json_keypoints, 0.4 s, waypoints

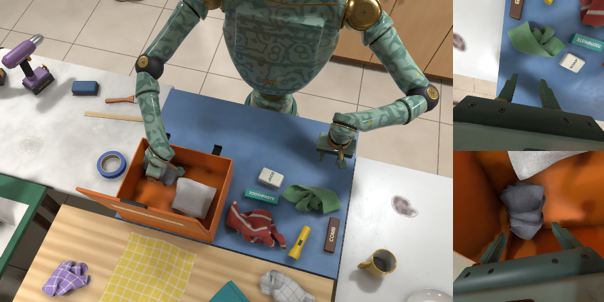R 513 -336 79, -17 -30 -94, 99 -2 -17, 92. L 398 251 194, 0 0 -100, 0 -100 0, 44. Base. Camera 1058 97 1368, -46 -14 -88, -25 97 -2
{"right": {"points": [532.8, -299.5, 191.4, 457.7, -334.4, 88.0, 568.2, -337.1, 69.5]}, "left": {"points": [397.9, 251.9, 314.4, 398.0, 219.4, 194.5, 398.0, 283.4, 194.2]}, "base": [0.0, 0.0, 0.000]}

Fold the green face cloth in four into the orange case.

{"right": {"points": [525.1, -295.4, 229.9, 458.3, -330.9, 121.2, 569.9, -333.7, 111.3]}, "left": {"points": [398.0, 251.9, 314.4, 398.1, 219.4, 194.5, 398.0, 283.4, 194.2]}, "base": [0.2, 0.2, 0.000]}
